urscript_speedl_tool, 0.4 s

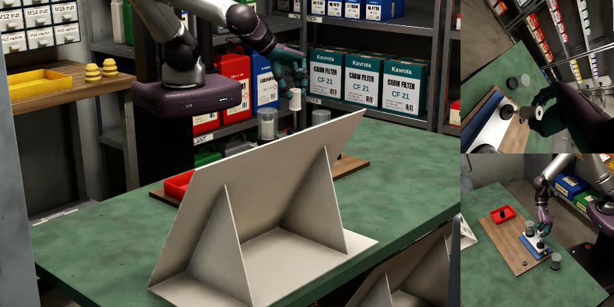R 152 459 1726, 27 91 -31, 76 0 65, 22, tips 15 27 124, 24 64 125, 7 64 126, -10 42 56, -22 42 51. Base. Camera 629, -1 34 94, 100 3 0

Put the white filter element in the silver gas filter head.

speedl(in_tool([0.043, -0.002, 0.097, 0.00, 0.00, 0.00]), a=5)
rq_move(235)
set_thumb([0.000, 0.000, 0.000])
set_index([0.000, 0.000, 0.000])
set_middle([0.000, 0.000, 0.000])
set_ring([0.000, 0.000, 0.000])
set_little([0.000, 0.000, 0.000])
set_base([0.000, 0.000, 0.000])
